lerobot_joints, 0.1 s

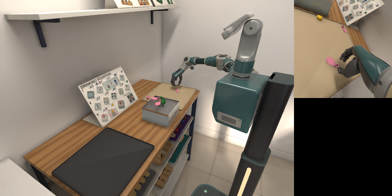R joints 88 54 -101 48 135 -67 -78, 631 -387 939, 0 0 -100, 50 87 0, 26, tips 15 26 124, 24 67 125, 7 67 125, -10 40 66, -22 39 60. Torso joints 707. Base. Camera -127 785 1565, 61 -63 -48, -73 -68 -3
{"j1.pos": 87.5, "j2.pos": 53.6, "j3.pos": -101.3, "j4.pos": 47.8, "j5.pos": 134.7, "j6.pos": -66.9, "j7.pos": -77.7, "grip.pos": 27, "thumb_x.pos": 15.0, "thumb_y.pos": 26.4, "thumb_z.pos": 123.9, "index_x.pos": 23.7, "index_y.pos": 67.4, "index_z.pos": 125.0, "middle_x.pos": 6.7, "middle_y.pos": 67.3, "middle_z.pos": 125.0, "ring_x.pos": -9.8, "ring_y.pos": 39.9, "ring_z.pos": 66.1, "little_x.pos": -21.6, "little_y.pos": 38.7, "little_z.pos": 60.0, "t1.pos": 707.0, "forward.pos": 0.0, "left.pos": 0.0, "turn_left.pos": 0.0}

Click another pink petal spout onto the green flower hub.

{"j1.pos": 86.7, "j2.pos": 53.4, "j3.pos": -101.2, "j4.pos": 47.6, "j5.pos": 134.7, "j6.pos": -66.4, "j7.pos": -77.7, "grip.pos": 28, "thumb_x.pos": 14.9, "thumb_y.pos": 26.6, "thumb_z.pos": 123.9, "index_x.pos": 23.7, "index_y.pos": 67.5, "index_z.pos": 124.9, "middle_x.pos": 6.7, "middle_y.pos": 67.4, "middle_z.pos": 124.9, "ring_x.pos": -9.8, "ring_y.pos": 39.9, "ring_z.pos": 65.6, "little_x.pos": -21.4, "little_y.pos": 38.6, "little_z.pos": 59.9, "t1.pos": 706.9, "forward.pos": -0.1, "left.pos": 0.1, "turn_left.pos": 0.0}
